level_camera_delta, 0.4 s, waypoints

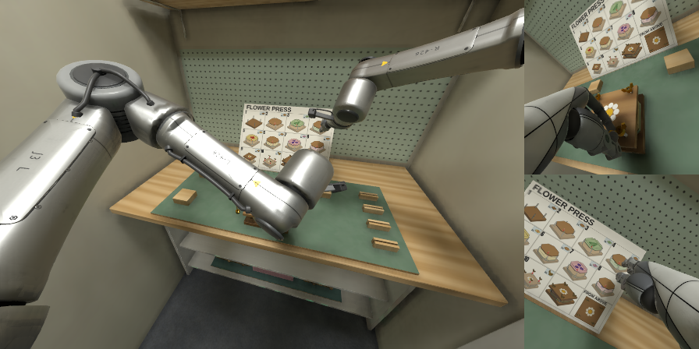R 218 268 587, -5 97 22, 27 -20 94, 37, tips 31 105 101, 28 155 104, 5 162 115, -19 156 106. L 51 369 354, -1 100 3, 29 3 -96, 0, tips 19 -46 122, 20 -60 124, 7 -48 68, -11 -46 61. Base. Head 1 34. Camera 455, 0 56 83, 100 0 0

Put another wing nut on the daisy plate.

R500500500500500500501t500500500i500500500m500503495r500500500 L498505501502501500500t501491496i501509496m500500500r500500500 B500500500
